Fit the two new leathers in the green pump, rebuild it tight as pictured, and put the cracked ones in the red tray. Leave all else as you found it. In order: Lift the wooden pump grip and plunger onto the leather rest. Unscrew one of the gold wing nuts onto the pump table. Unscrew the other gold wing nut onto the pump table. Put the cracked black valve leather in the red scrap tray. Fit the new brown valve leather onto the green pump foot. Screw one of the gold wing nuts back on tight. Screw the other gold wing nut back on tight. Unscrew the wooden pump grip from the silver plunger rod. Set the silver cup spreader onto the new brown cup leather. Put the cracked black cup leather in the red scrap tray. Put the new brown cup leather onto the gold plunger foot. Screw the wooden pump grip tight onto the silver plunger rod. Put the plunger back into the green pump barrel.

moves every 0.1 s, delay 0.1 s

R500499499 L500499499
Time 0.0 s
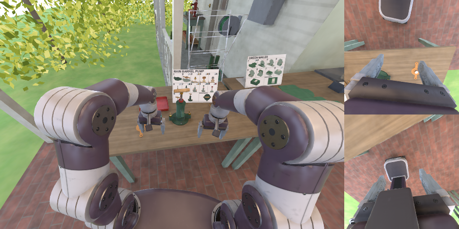C546 R548629339500600500600500492094e550536280 L475629346500600499400500507094e462537287

R500497499 L500497499
R500493499e500494500 L500493499e500494500
R500487499e500487500 L500487499e500487500
R500481499e500481500 L500481499e500481500
R500476499e500479499 L500476498e500479499
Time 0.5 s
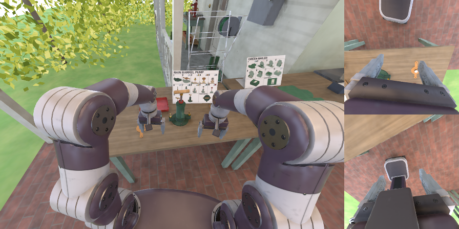C546 R548629339500600499600500492094e550537280 L475628346500600499400500507094e462538287

R500473499e500478498 L500473499e499478498
R499475499e500478499 L500476499e500478499
R499477499e500478499 L500477499e500478500
R500478499e500478500 L500477499e500478500
R500477499e500478500 L500477499e500478500
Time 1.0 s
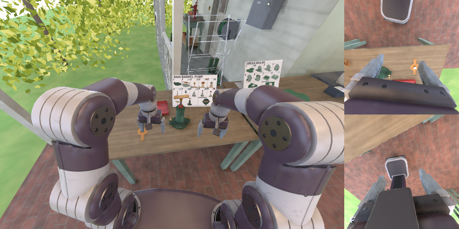C546 R547627340500600500600500492094e550537279 L476627346500600499400500507094e462538287

R500477498e500478500 L500478499e500478500
R500478498e500478500 L499478499e500478500
R500478499e500478500 L499478499e500478500
R500479499e500479501 L500478499e500478500
R500478499e500479500 L500478498e500479500
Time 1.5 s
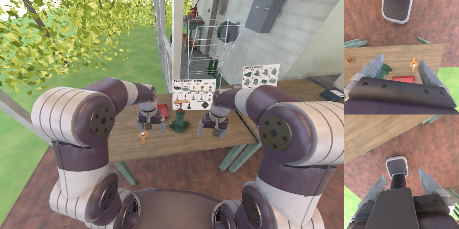C546 R548627340500600499600500492094e550537279 L475627346500600499400500507094e462538287

R500478499e500479500 L500478498e500479500
R500478499e500479500 L500479499e500479500
R500479499e500479500 L500480499e500479501
R500481499e500479501 L500481499e500479501
R500486499e500481503 L500485499e501481502
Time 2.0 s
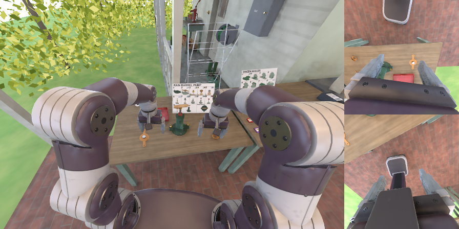C546 R548627340500600499600500492094e550537279 L475627346500600499400500507094e462538287

R499492499e500488502 L500492499e500489502
hold
R500499499
hold
hold
hold
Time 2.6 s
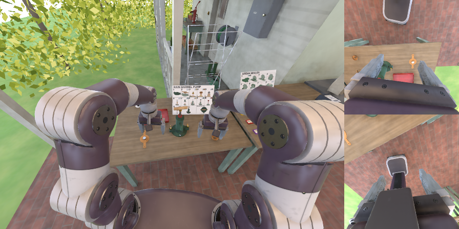C546 R548629340500600499600500492094e550536280 L475629346500600499400500507094e462537288

B502499501
B507495502
R500499499 B513491504
B520486506
B527481508
B533477510
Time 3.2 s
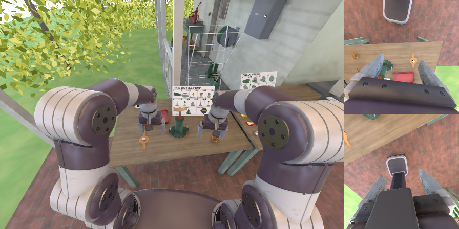C546 R548629340500600500600500492094e551536281 L476629346500600500400500507094e463537289

B539474512
B544470514
B549467516
B553464517
B556462517
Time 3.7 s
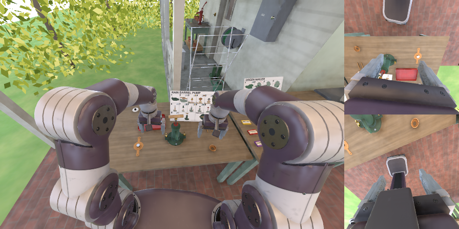C546 R548629340500600500600500492094e550536280 L476629346500600499400500507094e463537288

B558460518
B560459519
B561459519
B561459519
B561459519
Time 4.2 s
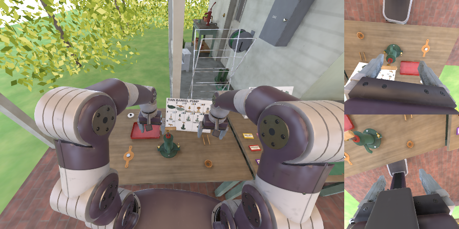C546 R547629339500600499600500492094e550536280 L475629346500600499400500507094e462537288

B559460518
B556462517
B553464516
B549467515
B545469514
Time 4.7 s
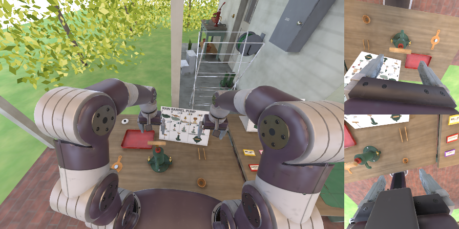C546 R547629339500600499600500492094e549536279 L475629346500600499400500507094e462537287

B540473513
B534477511
B528481509
B521485506
B514490504
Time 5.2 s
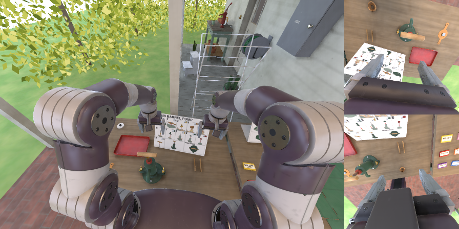C546 R547629339500600499600500492094e549536278 L475629345500600499400500507094e461537286

B507495502
hold
hold
hold
hold
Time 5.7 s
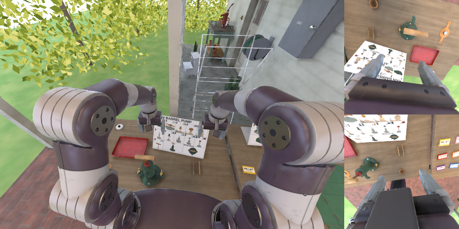C546 R547629339500600500600500492094e550536279 L475629346500600499400500507094e462537287

hold
hold
hold
hold
R511499490 L495506492500486500466
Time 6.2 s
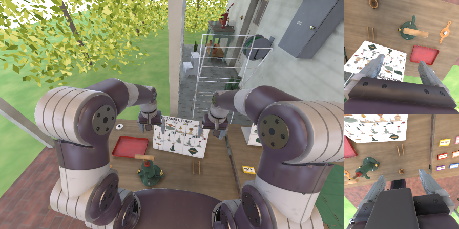C546 R547629339500600499600500492094e550536280 L475629346500600499400500507094e462537287

R524499483 L489514485500471500500
R535499474 L485519479501458500500
R542499469 L482521475501452500500
R546500467 L481524474500448500500
R545500468 L482525475500448500500
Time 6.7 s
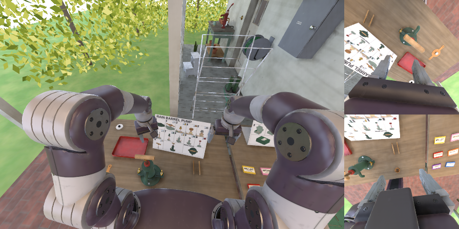C546 R561629330499600500600501492094e553535272 L470637338500600500411500454060e460537284

R538500472 L484528479500448500500
R530499478 L486530482500450500500
R518499487 L491533488500460500500
L495531494500472501500
L498520498500485501500
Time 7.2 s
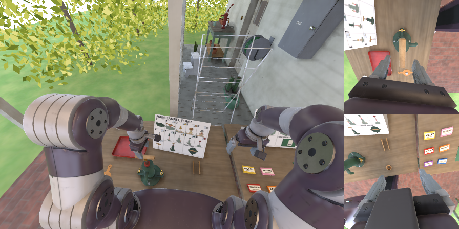C546 R578629319499600500600501492094e554534266 L463652329501600500479500402060e459539287

R500500500
hold
hold
hold
hold
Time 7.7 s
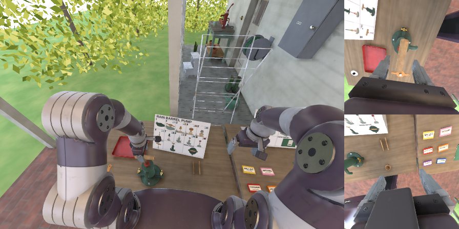C546 R578629318500600499600500492094e555534265 L462657328500600500493500400060e459541291

L499509500
L498518500
L499521499
L499519500
L500515499
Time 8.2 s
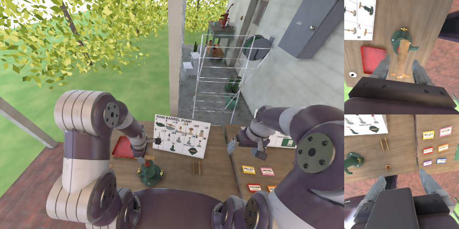C546 R578629318500600499600500492094e555534265 L462663328500600499492499400060e460544296

L500510499
L500505499
hold
hold
L500499499501500500460
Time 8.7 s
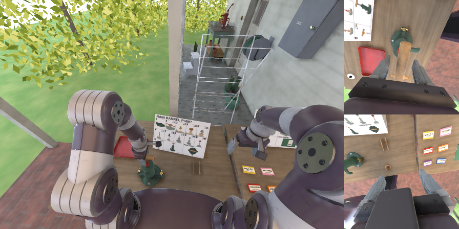C546 R578629318500600499600500492094e555534265 L462669328500600500492500400060e460547300

L500499499500500500460
L499499499500500500460
L499499499500499500476
hold
L500499499500500500500
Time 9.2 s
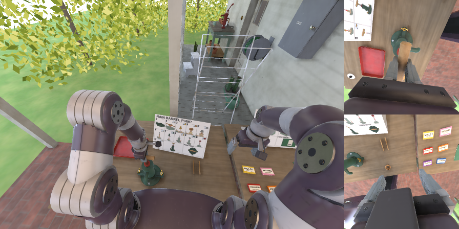C546 R578629318500600499600500492094e555534265 L462668328500600500493500400023e460547300

hold
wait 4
L499498499
hold
hold
hold
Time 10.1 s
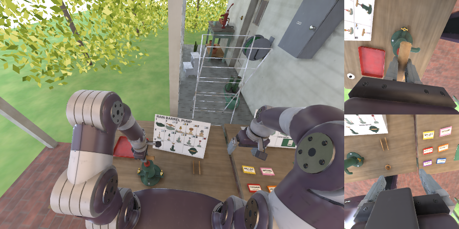C546 R578629318500600499600500492094e555534265 L462668328500600500493500400022e460547300

L500488499
L500476498
L500463499
L500455499
L500452499
